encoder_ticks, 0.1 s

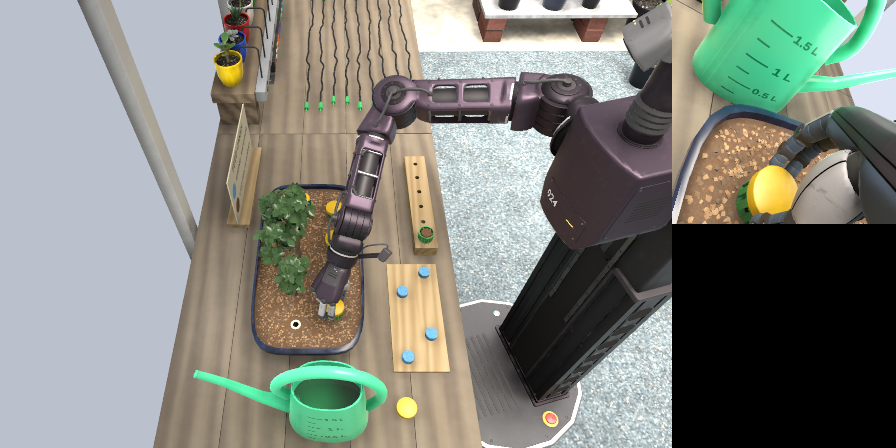R joints 83 32 -112 89 66 -30 27, 546 -37 93, 0 1 -100, 71 71 0, 35, tips 13 14 105, 20 60 106, 5 62 105, -8 36 47, -18 35 43. Torso joints 720. Base. Camera 670 446 1060, -15 -58 -80, -97 26 -1
2990,2412,779,3062,2799,1711,2360,35,13,14,105,20,60,106,5,62,105,-8,36,47,-18,35,43,720,0,0,2048

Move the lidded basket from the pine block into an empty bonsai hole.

2989,2410,779,3059,2800,1712,2357,39,13,11,105,20,64,106,4,65,105,-8,36,47,-18,34,43,720,0,0,2048
